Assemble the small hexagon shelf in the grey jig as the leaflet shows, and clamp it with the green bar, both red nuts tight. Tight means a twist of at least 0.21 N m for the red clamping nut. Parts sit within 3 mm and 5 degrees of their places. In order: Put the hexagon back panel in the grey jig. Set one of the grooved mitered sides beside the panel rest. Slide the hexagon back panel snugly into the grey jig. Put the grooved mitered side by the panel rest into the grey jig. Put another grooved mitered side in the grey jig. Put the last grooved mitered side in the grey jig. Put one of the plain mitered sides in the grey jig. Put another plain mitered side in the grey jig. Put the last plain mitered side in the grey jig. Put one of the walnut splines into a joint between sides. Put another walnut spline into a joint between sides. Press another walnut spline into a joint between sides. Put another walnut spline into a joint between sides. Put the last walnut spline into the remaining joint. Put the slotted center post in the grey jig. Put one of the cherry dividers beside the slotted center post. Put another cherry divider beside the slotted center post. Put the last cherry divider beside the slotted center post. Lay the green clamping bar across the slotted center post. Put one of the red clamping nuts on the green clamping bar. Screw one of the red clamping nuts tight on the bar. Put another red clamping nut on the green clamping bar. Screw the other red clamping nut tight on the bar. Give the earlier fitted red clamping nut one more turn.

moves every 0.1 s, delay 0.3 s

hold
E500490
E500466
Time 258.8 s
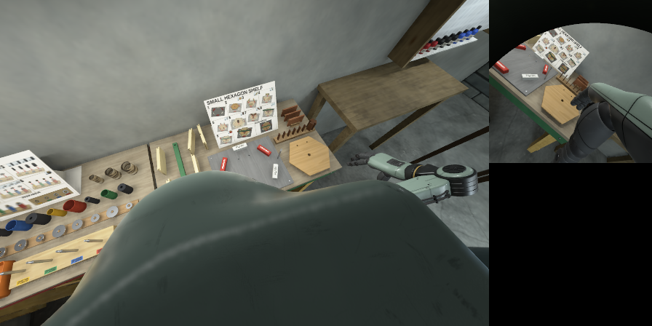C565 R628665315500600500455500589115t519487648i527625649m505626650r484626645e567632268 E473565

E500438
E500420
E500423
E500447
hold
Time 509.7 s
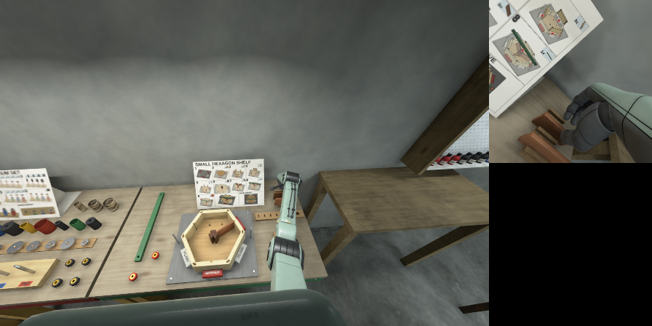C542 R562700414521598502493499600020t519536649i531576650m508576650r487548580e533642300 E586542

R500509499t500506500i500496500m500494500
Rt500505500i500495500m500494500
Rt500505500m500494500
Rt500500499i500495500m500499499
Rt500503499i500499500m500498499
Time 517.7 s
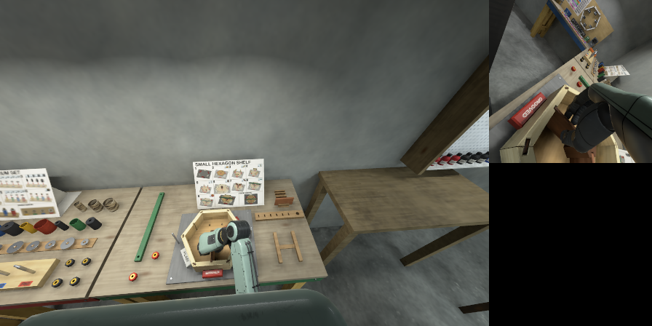C542 R464703328496597522401499488021t520536649i530576650m508576650r487548578e512669243 E586542

R501471501
R505470505499502500500
R511475509499506500500
R522485517498511500500
R533493526497515500500
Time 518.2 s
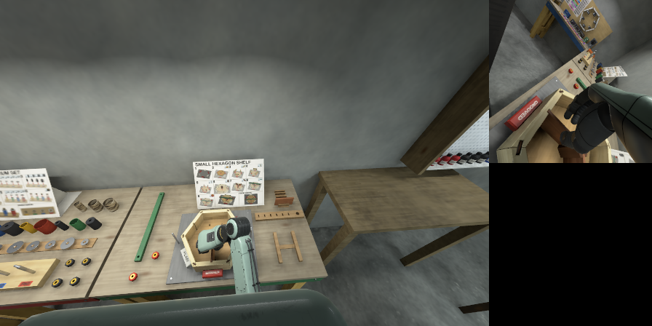C542 R464695328496597522401499488025t520534649i530578650m508578650r487548580e512669245 E586542

R540498531497518500500
R543500533498520500500
R543501533498521499500
R543500534498521499500
R543500534497521500500
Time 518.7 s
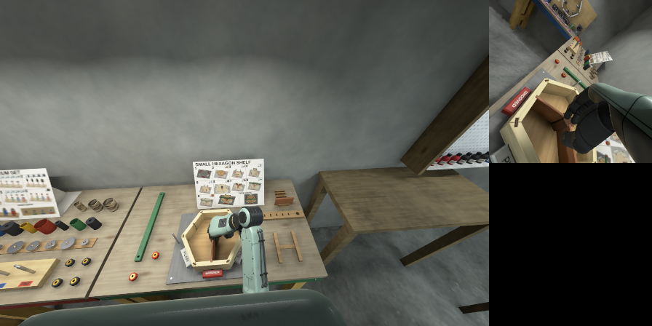C542 R481688341501598518401498515025t520534649i530578650m508578650r487548580e514667254 E586542

R544500534498521501500
R544501534498521500500
R544501534498521500500
R544502534499521501500
R544504534499521501500
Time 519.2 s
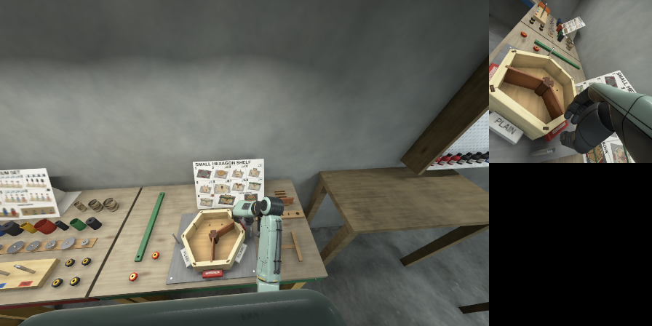C542 R503688357505599512413498549025t520534649i530578650m508578650r487548580e518665262 E586542

R544507534499520501500
R544509534499520501500
R544511534499521501500
R544512534500521501500
R544512533500521501500
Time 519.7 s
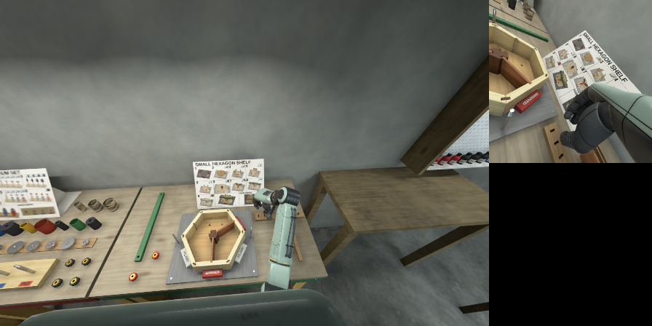C542 R530690378505600504442500581025t520534649i530578650m508578650r487548580e527659276 E586542

R544511533500521502500
R541510531500519501500
R535508526501517501500t500502500m500499500
R523505518501512500500i500501500m500500501
R513503510501506499500t500508498i500498499m500497499r500500499
